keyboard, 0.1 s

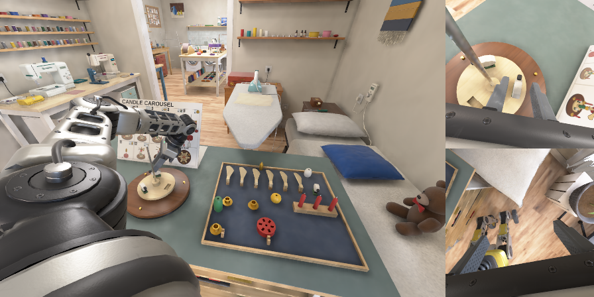R 405 84 -166, 0 100 0, 64 0 -77, 110. L -265 438 533, -63 75 -17, -26 0 97, 37. Base. Head 50 34. Camera 539, 0 56 83, 100 0 0

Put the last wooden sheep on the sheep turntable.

L> d19 r6 w2 i1 q1 l2 z4
